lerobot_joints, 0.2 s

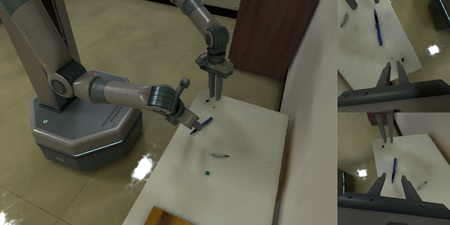R joints 16 2 2 86 35 -85 116, 622 -132 69, 26 53 -81, 90 -43 0, 57. L joints 46 14 -66 70 -137 76 -66, 662 65 53, 14 -6 -99, -89 42 -15, 22. Torso joints 540. Camera 748 -750 748, -24 66 -71, 93 36 2
{"right_j1.pos": 15.6, "right_j2.pos": 2.3, "right_j3.pos": 1.6, "right_j4.pos": 85.7, "right_j5.pos": 34.7, "right_j6.pos": -85.4, "right_j7.pos": 115.7, "right_grip.pos": 44, "left_j1.pos": 46.3, "left_j2.pos": 14.2, "left_j3.pos": -65.8, "left_j4.pos": 69.9, "left_j5.pos": -136.9, "left_j6.pos": 76.2, "left_j7.pos": -65.9, "left_grip.pos": 17, "t1.pos": 540.0}

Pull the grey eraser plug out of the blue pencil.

{"right_j1.pos": 15.2, "right_j2.pos": 4.0, "right_j3.pos": 3.1, "right_j4.pos": 91.1, "right_j5.pos": 36.8, "right_j6.pos": -90.7, "right_j7.pos": 117.3, "right_grip.pos": 44, "left_j1.pos": 42.4, "left_j2.pos": 21.7, "left_j3.pos": -65.1, "left_j4.pos": 86.4, "left_j5.pos": -142.9, "left_j6.pos": 73.4, "left_j7.pos": -58.9, "left_grip.pos": 43, "t1.pos": 540.0}
